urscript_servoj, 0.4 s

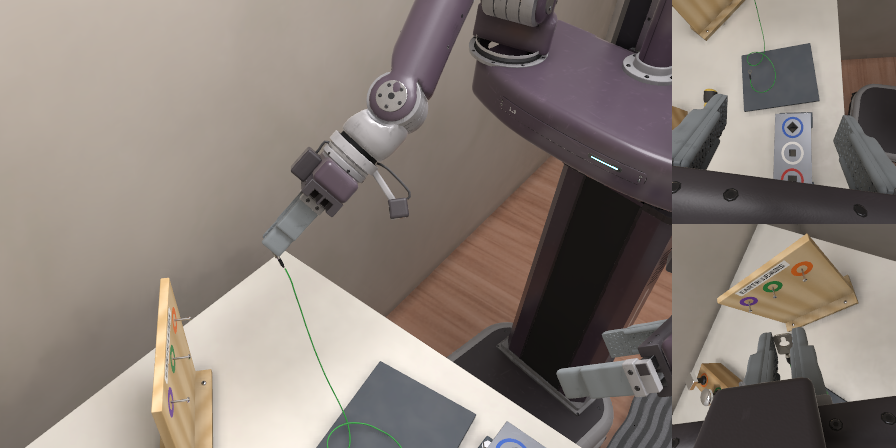R joints -17 -2 84 52 84 -19 -30, 591 -99 308, 77 -10 -63, -49 -73 -48, 16. L joints 34 37 2 113 55 55 11, 431 257 308, 24 -64 -73, -96 -6 -27, 94. Torso joints 843. Base. Camera 871 377 853, -45 -57 -69, -79 62 0
servoj([-0.3020, -0.0394, 1.4703, 0.9046, 1.4730, -0.3331, -0.5150]) # right
rq_move(212) # right
servoj([0.5861, 0.6373, 0.0412, 1.9765, 0.9538, 0.9556, 0.1845]) # left
rq_move(0) # left
set_torso([0.843])
set_base([0.000, 0.000, 0.0000])

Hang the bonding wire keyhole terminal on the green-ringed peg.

servoj([-0.3899, 0.3120, 1.2059, 0.7913, 1.4770, -0.6857, -0.7603]) # right
rq_move(254) # right
servoj([0.5864, 0.6334, 0.0481, 1.9710, 0.9522, 0.9569, 0.1869]) # left
